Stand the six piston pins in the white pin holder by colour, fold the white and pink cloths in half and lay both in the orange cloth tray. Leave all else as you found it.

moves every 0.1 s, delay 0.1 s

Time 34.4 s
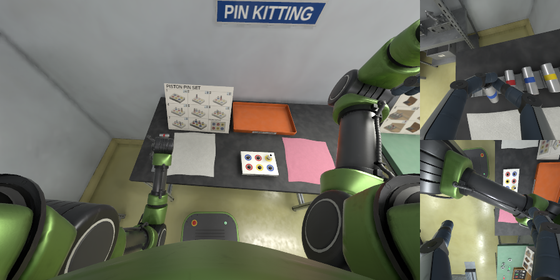C557 R584539285500600500499500600126t500425646i512574647m488574647e599563329 L420677340438579497526524594002t500511643i512503642m488481647e443657244 E500557

hold
hold
hold
hold
L505499503500502500500
L512499508500505501500
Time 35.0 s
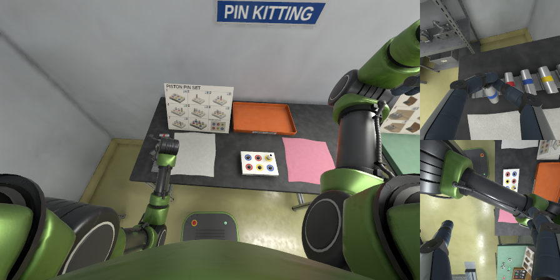C557 R584539285500600500499500600126t500425646i512574647m488574647e599563329 L421674340431573498524525594002t500511643i512504642m488481647e443657244 E500557

L525500516500510501500
L538500524500515502500
L552499530500520503500
L562499533500524503500t500486494m500522491
L569498532501526503500
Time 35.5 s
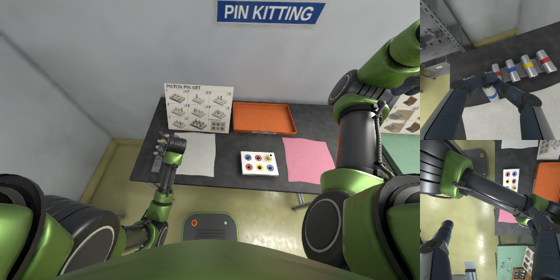C557 R584539285500600500499500600126t500425646i512574647m488574647e599563329 L432674348430571507536526589002t500511643i512504642m488481647e444657248 E500557

L573499528501526503500
L576498524502525503500
L577498520502525503500
L578496515502525503500
L578496511502524503500
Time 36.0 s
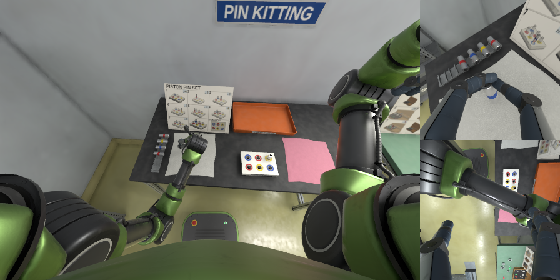C557 R584539285500600500499500600126t500425646i512574647m488574647e599563329 L461674360433567533563528572002t500512643i512504642m488481647e449656255 E500557

L579496506502524503500
L579496502502523502500
L579495497502523502500
L579495493502523502500
L578494488503522502500
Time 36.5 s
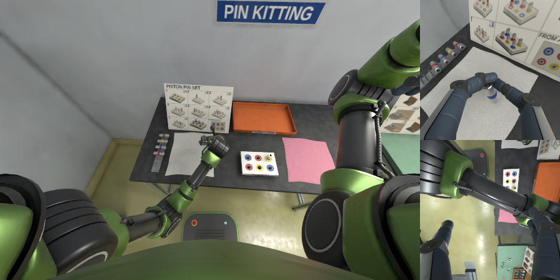C557 R584539285500600500499500600126t500425646i512574647m488574647e598563329 L493672364445563555582530549002t500512643i512504642m488481647e456655260 E500557

L578494485503522502500
L577494481503521502500t500487495
L576494477503521502500
L574493473503521502500
L572493470503521501500
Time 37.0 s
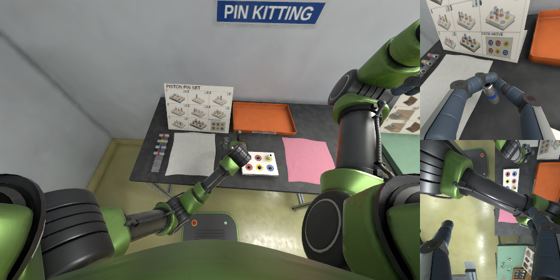C557 R584539285500600500499500600126t500425646i512574647m488574647e598563329 L525670359461558571592532524003t500512644i512504642m488481647e465652262 E500557

L567493468503520501500
L559493469503517501500
L545494475502513500500
L531496481501509500500
L517497489501506500500
